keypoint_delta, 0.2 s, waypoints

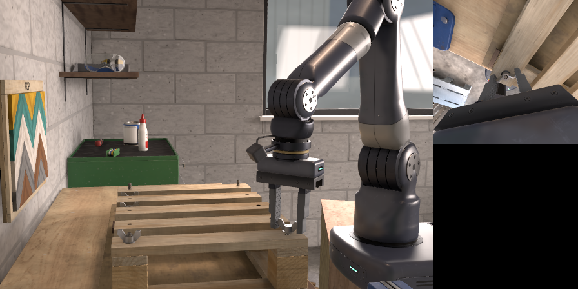R 130 252 861, -1 100 0, -83 -1 56, 40. Base. Camera 403, 0 13 99, 100 -1 0

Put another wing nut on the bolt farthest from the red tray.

R500501500490500505511501493 B500500500
